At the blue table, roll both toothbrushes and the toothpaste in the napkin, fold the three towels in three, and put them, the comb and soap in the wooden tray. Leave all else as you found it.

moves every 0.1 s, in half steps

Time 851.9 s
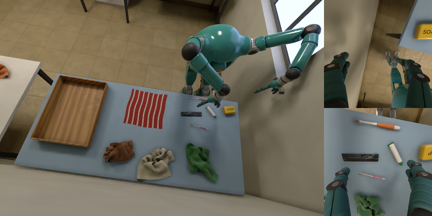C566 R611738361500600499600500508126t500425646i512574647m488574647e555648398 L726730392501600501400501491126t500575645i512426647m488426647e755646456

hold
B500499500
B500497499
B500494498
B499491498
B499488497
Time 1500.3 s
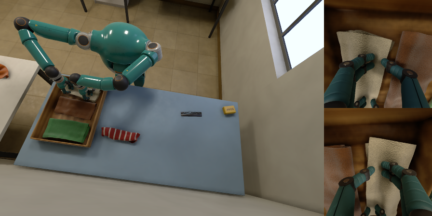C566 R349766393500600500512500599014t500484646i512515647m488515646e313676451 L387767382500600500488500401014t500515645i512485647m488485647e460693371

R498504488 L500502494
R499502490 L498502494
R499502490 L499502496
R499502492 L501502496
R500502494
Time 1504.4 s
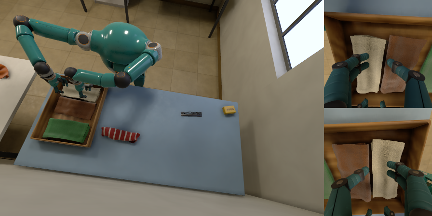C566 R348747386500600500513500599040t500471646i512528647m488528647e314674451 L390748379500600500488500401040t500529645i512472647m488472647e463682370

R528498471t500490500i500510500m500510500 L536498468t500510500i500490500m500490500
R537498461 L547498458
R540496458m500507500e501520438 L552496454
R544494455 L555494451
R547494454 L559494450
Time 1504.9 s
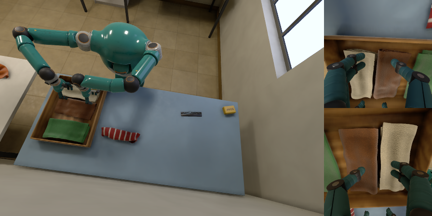C566 R359746375500600500513500599059t500461646i512537647m488537647e314680436 L404747367500600500488500401059t500539645i512463647m488463647e477682363

R550496450 L560494447
R550496449 L561496445
R552496448 L565496443
R553496447 L565496445
R553496447 L564498446
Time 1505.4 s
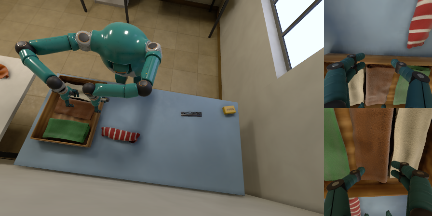C566 R374745361500600501513499599059t500461646i512537647m488538647e320686415 L422746352500600500488500401059t500539645i512462647m488462647e495681358

R552498448t500496500i500504500m500504500 L562498446t500504500i500496500m500496500
R552500448498498501500t500491500i500510500m500509500e541510435 L564500446t500509500i500491500m500491500
R555502447e547504435 L567502444i500491500m500491500
R560504443t500494500 L570504441
R563506438 L576508439
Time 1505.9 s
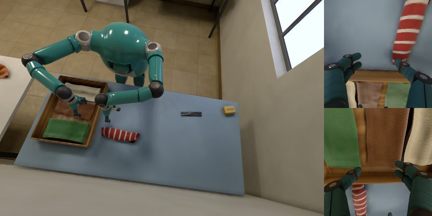C566 R390745346500600500512500599077t500453646i512547647m488546647e332689397 L441746337500600500488500401076t500547645i512454647m488454647e511682357

R565510437 L577508437
R566508434 L577508437
R567508436 L578510439e551504507
R565510437 L577510441e548504509
R562510440 L573510442e541508509
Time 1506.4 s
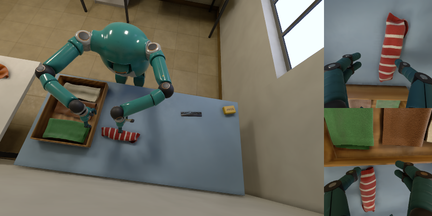C566 R408748328500600501512499599078t500452646i512547647m488546647e352693380 L463749321500600500488500401077t500548645i512453647m488453647e526684359

R558510443 L569510444e532506508
R553508447 L564510448
R549508453 L556508455498500501500
R541504460 L548506462
R532504470 L539506472500500500500
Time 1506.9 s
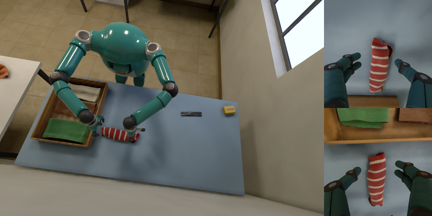C566 R422750316500600501512499599078t500452646i512547647m488546647e372694373 L480752309500600500488500401077t500548645i512453647m488453647e533686360

R517504483 L522504484
hold
hold
hold
hold
hold
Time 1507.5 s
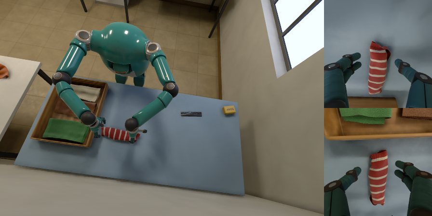C566 R423750314500600500512500599078t500452646i512547647m488546647e376695372 L482752307500600500488500401077t500548645i512453647m488453647e534687360

R500522500500504500500t500497500i500503500m500504500 L498520494500502500500t500508500i500492500m500492500
R503544501500506500500 L497540491500504500500t500509500i500491500m500491500
R503554501500506500500m500503500 L497552491500506500500
R503554501500504500500e500520500 L495552491
R501552502500502500500 L499550496500502500500
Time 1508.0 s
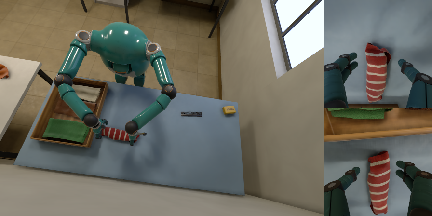C566 R424761315500600500516500599083t500449646i512550647m488550647e376700372 L481762305500600500484500401094t500556645i512445647m488445647e531692359

R500546500 L499546498
R500538500 L499538498
R500532500 L500532500
R500522500 L500522500
R500514500 L500516500
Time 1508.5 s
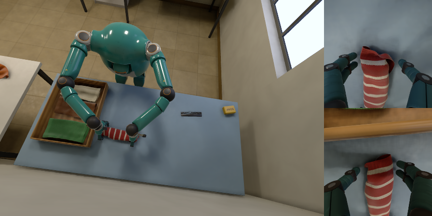C566 R424771315500600500516500599083t500449646i512550647m488550647e377705372 L481772305500600500484500401094t500556645i512445647m488445647e530698359

R500510500 L500510500
R500508500 L500506500
R500504500
hold
hold
R504502501t500506500i500495500m500495500 L497502503t500493500i500505500m500505500
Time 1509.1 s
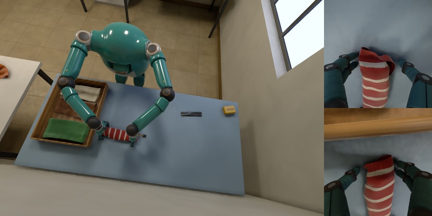C566 R424772315500600500516500599084t500449646i512550647m488550647e377706372 L481774305500600500484500401094t500556645i512445647m488445647e530698359

R507502502 L493502505
R509502501i500495500m500495500 L492502503
R508502499i500495500m500495500 L492502503t500498500i500505500m500505500
Ri500495500m500495500 Li500505500m500505500
Rt500496500i500495500m500495500 Li500505500m500505500
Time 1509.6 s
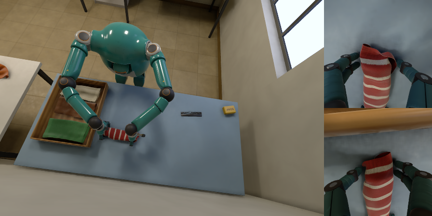C566 R425772315500600500516500599072t500455646i512544647m488544647e378706372 L479774306500600501484501401082t500550645i512450646m488451647e529698358

Ri500495500m500495500 Lt500498500i500505500m500505500
Ri500495500m500495500 Lt500497500i500506500m500505500
Ri500495500m500495500 Lt500497500m500505500
Ri500495500m500495500 Lt500497500i500506500m500505500
Ri500495500m500495500 Lt500497500i500505500m500505500
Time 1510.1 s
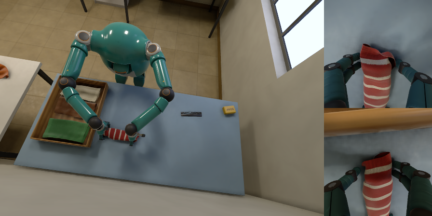C566 R425772315500600500516500599071t500451646i512539646m488538646e378706372 L479774306500600501484501401074t500547645i512456646m488456646e529699358

Ri500495500m500495500 Lt500497500i500505500m500505500
Ri500495500m500495500 Lt500497500i500505500m500505500
Ri500495500m500495500 Lt500495500i500505500m500505500
Ri500495500m500495500 Lt500495500i500505500m500505500
Ri500495500m500495500 Lt500495500i500505500m500505500
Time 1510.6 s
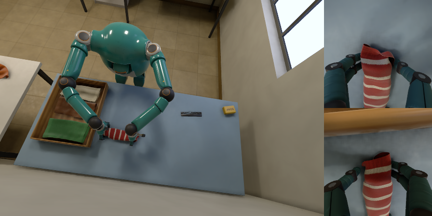C566 R425772315500600500516500599065t500451646i512533646m488532646e378706372 L479774306500600501484501401062t500541645i512461646m488462646e530698358

Ri500495500m500495500 Lt500495500i500505500m500505500
Ri500495500m500495500 Lt500495500i500505500m500505500
Ri500495500m500495500 Lt500495500i500505500m500505500
Ri500495500m500495500 Lt500495500m500505500
Ri500495500m500495500 Lt500495500i500505500m500505500
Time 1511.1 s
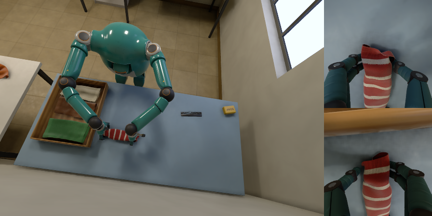C566 R425772315500600500516500599060t500451646i512528646m488527646e378706372 L479774306500600501484501401051t500535645i512467646m488467646e530698358

Ri500495500m500495500 Lt500495500m500505500
Ri500495500m500495500 Lt500495500i500504500m500505500
Ri500495500m500495500 Lt500495500i500504500m500505500
Ri500495500m500495500 Lt500495500i500504500m500505500
Ri500495500m500495500 Lt500495500i500504500m500505500
